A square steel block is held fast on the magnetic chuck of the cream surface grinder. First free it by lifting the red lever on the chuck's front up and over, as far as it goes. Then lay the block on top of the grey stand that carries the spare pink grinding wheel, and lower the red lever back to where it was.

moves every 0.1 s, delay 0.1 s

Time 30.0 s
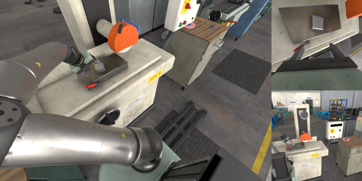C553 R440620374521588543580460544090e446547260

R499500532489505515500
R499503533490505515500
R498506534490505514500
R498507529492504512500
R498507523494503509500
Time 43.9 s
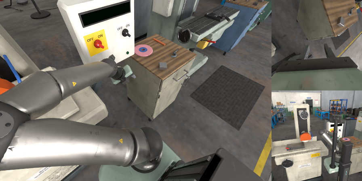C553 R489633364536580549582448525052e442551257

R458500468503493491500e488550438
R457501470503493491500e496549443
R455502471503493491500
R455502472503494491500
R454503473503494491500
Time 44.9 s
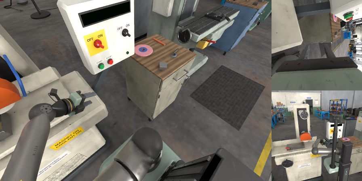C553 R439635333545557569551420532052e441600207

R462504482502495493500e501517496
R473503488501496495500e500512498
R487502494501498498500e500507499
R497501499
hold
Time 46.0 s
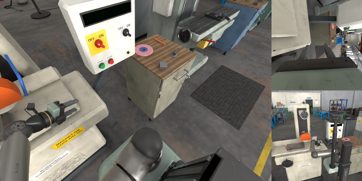C553 R422637325545549575539414533052e442609204

B501530500
B501536499
B500542499
B501547500
B501552500
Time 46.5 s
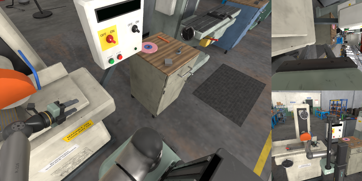C553 R422637325545549575539414533052e442609204

B501556499
B501559499
B501563500
B502566500
B501569499
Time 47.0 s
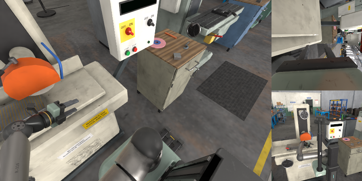C553 R422637325545549575539414533052e442609204

B500570499
B501571499
B502572499
B501572500
B501571500
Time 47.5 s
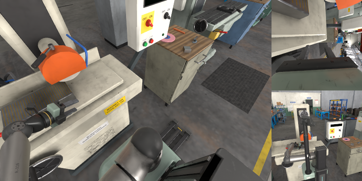C553 R422637325545549575539414533052e442609204

B501570499
B501569499
B501566500
B500563500
B501559499
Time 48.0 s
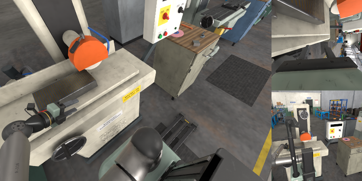C553 R422637325545549575539414533052e443609204

B501556499
B500551499
B501547500
B501541500
B500536500
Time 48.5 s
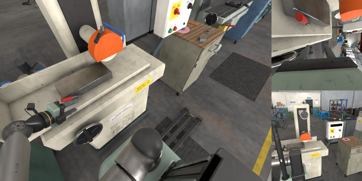C553 R422637325545549575539414533052e442609204

B500530500
B500524499
R500500500 B500517499
B500511500
hold
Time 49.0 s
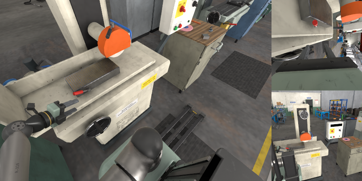C553 R422637325545549575539414533052e442609204

hold
hold
R498504513
R496507527
R495510537
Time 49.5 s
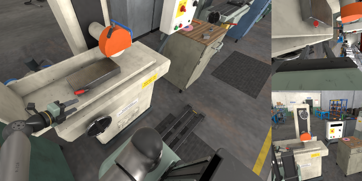C553 R421637327545549575539414533052e441609206

R495511539500499500500
R495511539e477503529
R495510535e480504527
R496508527e485505521
R497505519
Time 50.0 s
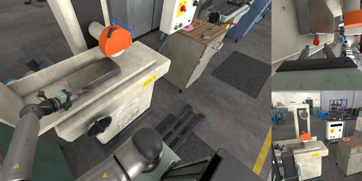C553 R419643347545549575538414533052e428610221

R498503509
hold
hold
R500500500500500500460
R500500500500500500460
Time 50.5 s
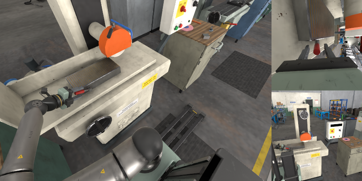C553 R418645352545549575539414533052e426611225

R500500500500500500475
hold
R500500500499500501500
R501498501495500505500
R503495502491500510500
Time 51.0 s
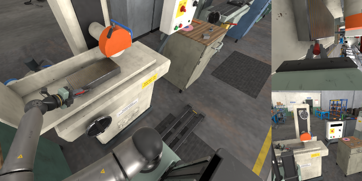C553 R418645353545549575539414533020e426611225

R504493503488500514500
R504493503487500515500
R505494504487500515500
R505494504487500514500e510450522
R506495504487501514500
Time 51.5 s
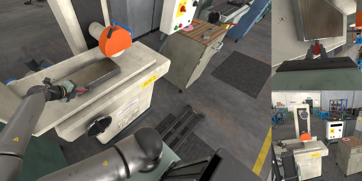C553 R420641354530571563556433549020e428586232

R506495505487501515500
R506496505486501515500
R506497505486500514500
R506497505487500514500
R507498505487501515500e523464535
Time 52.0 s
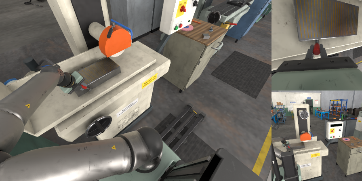C553 R423639357509589544570463561020e437560247

R507499505486501515500
R507499505486500514500
R507500505486500514500
R507501505486500514500
R507502505486500514500
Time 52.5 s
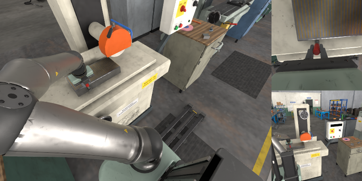C553 R427637360484596523575497566020e451542267

R506503505487501514500e515491536
R506503504487501514500e510496535
R506504504487500514500e506500535
R506504504486500515500e503504536
R506505504486500515500
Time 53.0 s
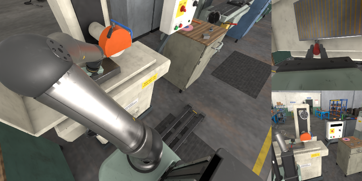C553 R430638363458591501572532562020e459537286

R505505504486499514500
R505506503486499514500
R504507503486500514500
R504507502487500514500
R503506502488500513500
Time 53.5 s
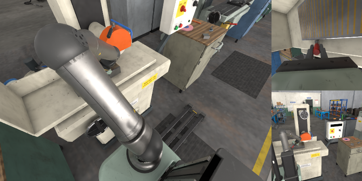C553 R434641366436575482559563551020e460543305

R502506501490499511500
R501506499493499508500
R499506498495500505500
R498506497
hold
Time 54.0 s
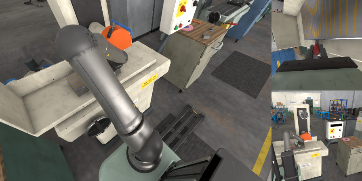C553 R435643368425560472547578541020e461549318

R498505497498499501500
Re495506503
hold
hold
R500500500500500500500
hold
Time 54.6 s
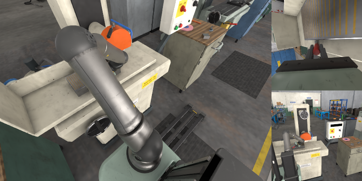C553 R435643368425560473547578541020e460549318

hold
hold
R500500500499500501532
hold
hold
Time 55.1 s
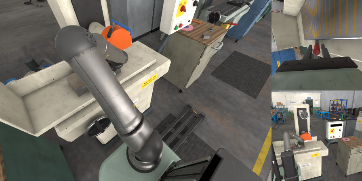C553 R435643368425560473547578541047e460549317

R500500500500500500500
hold
R507496496499499500500
R517492492
R527486488500499498500
R532482484502499496540
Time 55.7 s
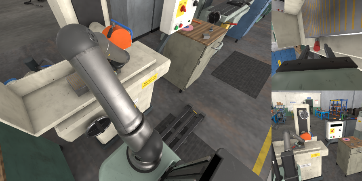C553 R439641366425560472547578541052e462547317

R534481480503499494540e519477475
R534481478503499492540e520476470
R532483477503499492526e525476468
R531484477504498492500e530476466
R526487480503498492500e530480469
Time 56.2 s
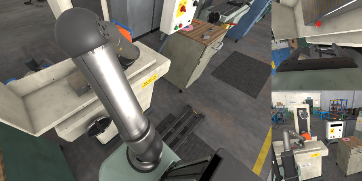C553 R457631355433569474555570545110e474534303

R520490483502499493500e528485474
R512495490501499496500
hold
hold
hold
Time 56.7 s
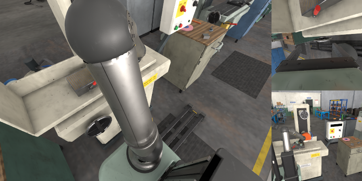C553 R466626348440576476560563549110e485528291

hold
hold
hold
hold
hold
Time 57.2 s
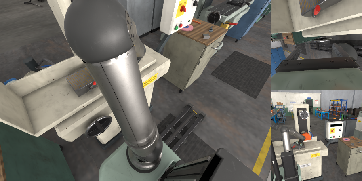C553 R466627348440576475560563549110e485528292

hold
hold
hold
hold
hold
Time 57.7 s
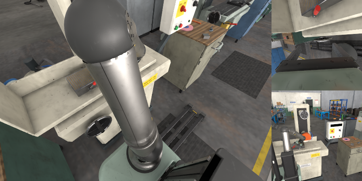C553 R466627348440576475560563549110e485528292

done
